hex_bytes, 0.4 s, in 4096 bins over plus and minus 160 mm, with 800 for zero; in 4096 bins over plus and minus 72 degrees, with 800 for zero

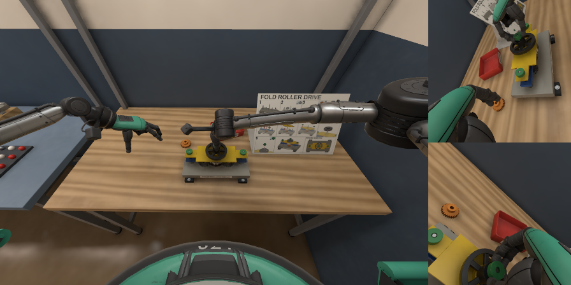R 10 435 374, 2 100 -1, -6 1 100, 20, tips 16 29 124, 24 64 125, 6 63 125, -10 40 59, -21 40 54. L -265 410 359, 0 100 0, -83 0 -56, 96, tips 15 12 123, 24 -105 124, 6 -106 125, -10 -40 66, -22 -39 60. Base. Head 0 47. Camera 605, 0 75 66, 100 0 0

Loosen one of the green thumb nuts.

7F07ED8028057F53ACF2A8008008008008008008007F280080280B7EE7FB80E7E2800800800800800800000800800800800800800800800800800800800800800800800800800800800
